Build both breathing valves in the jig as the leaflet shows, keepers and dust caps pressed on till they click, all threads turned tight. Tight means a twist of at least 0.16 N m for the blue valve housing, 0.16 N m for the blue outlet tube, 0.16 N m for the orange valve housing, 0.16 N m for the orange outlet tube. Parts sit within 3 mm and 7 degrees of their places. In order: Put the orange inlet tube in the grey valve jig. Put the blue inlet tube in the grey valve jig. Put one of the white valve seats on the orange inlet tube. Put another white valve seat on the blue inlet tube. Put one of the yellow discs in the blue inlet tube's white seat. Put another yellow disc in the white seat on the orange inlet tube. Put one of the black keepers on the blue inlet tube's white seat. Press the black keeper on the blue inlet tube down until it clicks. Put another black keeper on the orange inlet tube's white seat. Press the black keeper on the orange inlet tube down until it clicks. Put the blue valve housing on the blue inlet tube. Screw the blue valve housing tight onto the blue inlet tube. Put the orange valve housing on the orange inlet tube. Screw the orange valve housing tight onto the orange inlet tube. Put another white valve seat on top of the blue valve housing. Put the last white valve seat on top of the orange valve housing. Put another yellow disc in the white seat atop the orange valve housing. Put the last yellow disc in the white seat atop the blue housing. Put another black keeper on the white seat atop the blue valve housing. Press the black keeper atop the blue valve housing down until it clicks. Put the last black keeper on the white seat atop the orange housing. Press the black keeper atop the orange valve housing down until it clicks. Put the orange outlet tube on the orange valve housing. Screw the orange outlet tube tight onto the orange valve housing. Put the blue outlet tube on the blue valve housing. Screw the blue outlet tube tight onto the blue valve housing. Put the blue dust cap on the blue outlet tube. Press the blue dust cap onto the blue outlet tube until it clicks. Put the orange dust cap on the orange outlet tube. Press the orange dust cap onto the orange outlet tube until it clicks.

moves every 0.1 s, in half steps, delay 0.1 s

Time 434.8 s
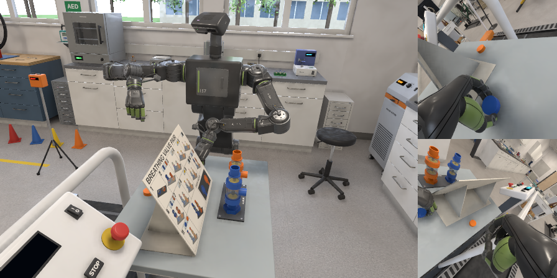C525 R427613527500600500525500403000t516542603i520551605m507544565r490542558l478541553e375576610 L487669523500600500562500578036t515479624i524427625m506429625r490460563l479461557e578608528

Rt504511492i503490492m500500497l500501498 Lt501490499i499506499l500500498
Rt503507495i501494495m500501497r500501498l500501498 Lt501488498i500507499m500506499r500500497l500500498
Rt502502498i501498498r500501498 L501488502r500500497l500500498
Rt501497500i500503501m500501497r500501498l500501498 L501464502l500499498
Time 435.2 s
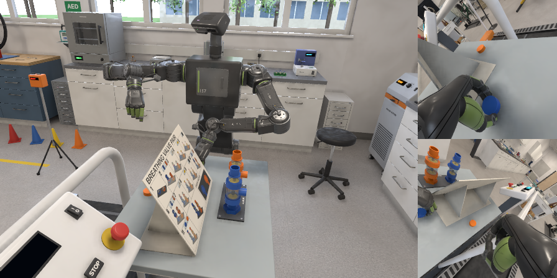C525 R427613527500600500525500403000t516542603i521551605m507545561r490543555l478542550e375576610 L487669523500600500562500578035t515479624i524428625m506429625r490460560l479460554e578608528

Rt501496501i499504502m500500501r499500500l500500501 L503436500r500499497l500499498e500462484
Rm499499504r500499503l501499503 L501412502e498446478
Rt502507496i502493495m499499506r500498505l501498504 L501398504
Rt503519488i504482487 L500396510500502500500t501487498m500506498r500499499l500499499
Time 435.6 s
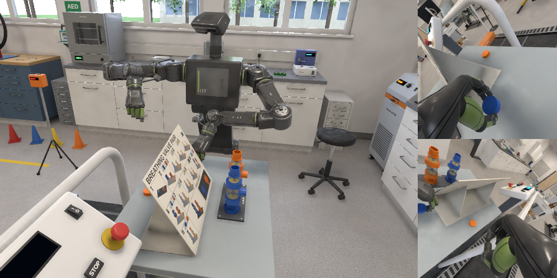C525 R427613527500600500525500403000t517538604i520555607m506545563r490543556l478542551e375576610 L487654523500600500562500578035t515479624i524428625m506429625r490459557l478459552e578598524

Rt504524482i503478481m500500501r500500501 L501396517500504500500t501486497i499508498m500507498
Rt504520486i501484488m500500497r500501497l500501498 L502398524502504499500t501484496m499508497r500499499e492442484
Rt504515489i503486490r500501497 L509406511502506499500t501483496i499509498r499499499e501438489
Rt503511493i503490493 L524418478500508500500t502483496
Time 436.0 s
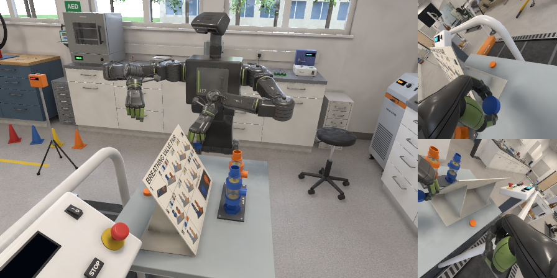C525 R427613527500600500525500403000t516542603i519551605m506544563r490543557l478541552e375576610 L487632527500600500565500576034t515479624i524429625m506430625r490458556l478458551e578586521

Rt503507496i502493496m500501497r500501498l500501498 L538436446500508500500r500499499
Rt502502499i501498499r500501498 L545456422500506500500
Rt502497501i501503501m500501497r500501498l500501498 L547470412500506500500
Rt502496501i501504502m500500501r499500500l501500501 L546476411500506500500
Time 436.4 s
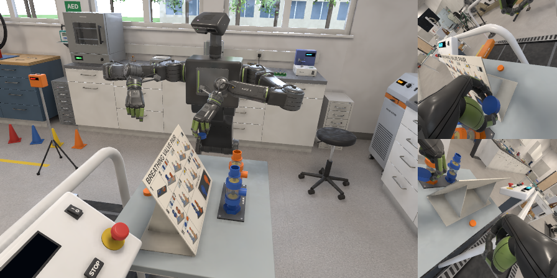C525 R427613527500600500525500403000t516541604i520552606m506545560r490544554l477543549e375576610 L495620514500600500569500573034t515479624i524429625m506430625r490457556l478458551e590580524

Rm500499504r500499503l501499503 L546476411500506500500
Rt501508495i501492495m500499506r500498505l501498504 L546474411498506501500
Rt503519487i504482486m500499505 L547474412498506501500
Rt504524482i504478481m500500502r500500501 L547476412
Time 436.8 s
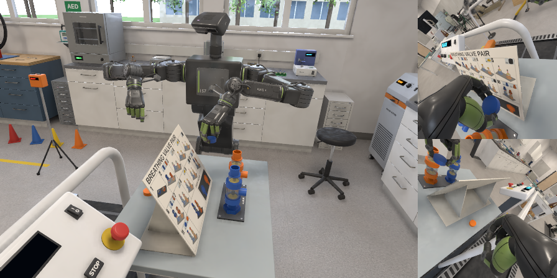C525 R426613527500600500525500403000t518541603i522552605m506544564r490542558l478541552e375576610 L505614494500600500572500569034t515479624i524429625m506430625r490457556l478458551e597578527

Rt504520486i503483487m500500497r500501497l500501498 L547474410500504500500e508488504
Rt504516490i504486490m500500497r500501497 L546474411500506500500e499484498
Rt503511493i503489493m500500497 L546474411498506501500
Rt503507495i502493495m500501497r500501498l500501498 L546476414497506500500
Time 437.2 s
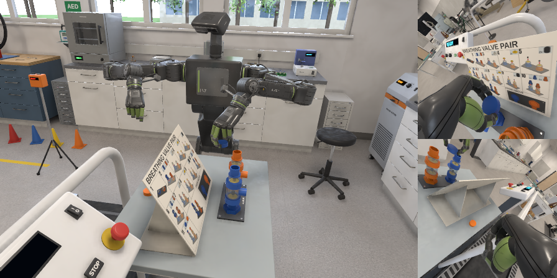C525 R427613527500600500525500403000t516542604i519551606m506544563r490543556l478542551e375576610 L515609474500600501575500567034t515479624i524429625m506430625r490457556l478458551e597576527

Rt502502498i502498498r500501498 L545488416499506498500
Rt501497501i501502501m500501497r500501498l500501498 L542516422500506500500
Rt501496501i501504502m500500501r499500500l500500501 L532538441
Rm500499504r500499503l501499503 L517544470497502500500
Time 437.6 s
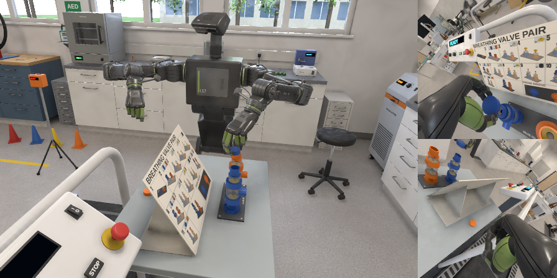C525 R427613527500600500525500403000t517540604i521553606m506545560r490544554l478543549e375576610 L524610456500600501578500563034t515479624i524429625m506430625r490457556l478458551e592577525

Rt501502499i500498499m500499506r500498504l501498504 L508536494
Rt502515492i502486491m500499505r500498504l501498504 L504518502
Rt504524483i504478482r500499502l501499502
Rt504522484m500501498r500501498l500501499
